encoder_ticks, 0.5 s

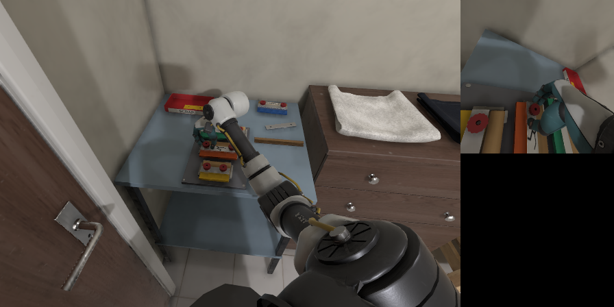R joints 32 26 85 37 -81 -18, 575 -371 58, -1 0 -100, 95 30 0, 36, tips 15 21 125, 24 72 125, 6 72 125, -10 40 63, -22 40 56. Torso joints 358. Base. Head -39 44. Camera 69 -57 611, 53 -45 -72, -63 -77 2
2412,2349,3020,2471,1123,1844,36,15,21,125,24,72,125,6,72,125,-10,40,63,-22,40,56,358,0,0,2048,1599,2551

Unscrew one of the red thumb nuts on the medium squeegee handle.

2416,2165,3000,1894,1083,2461,35,15,22,125,24,73,125,6,72,125,-10,40,65,-21,40,60,358,0,0,2048,1601,2551
